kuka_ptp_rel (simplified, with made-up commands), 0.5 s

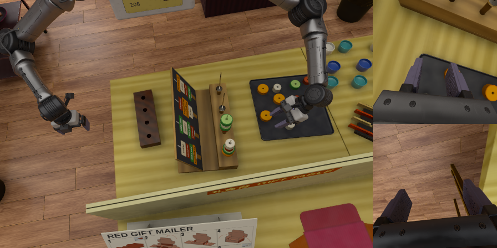R joints 5 61 -24 112 56 -86 31, 376 -413 88, 0 0 -100, 0 100 0, 94. L joints 36 61 -51 78 113 -68 92, 497 405 115, 6 -67 -74, -100 -9 0, 43. Torso joints 433. Base. Camera 877 36 1047, -41 1 -91, 15 99 -5

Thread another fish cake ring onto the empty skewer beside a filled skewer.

L: PTP_REL {A1 -4.96, A2 -1.01, A3 3.15, A4 -13.08, A5 4.22, A6 3.17, A7 -6.38}
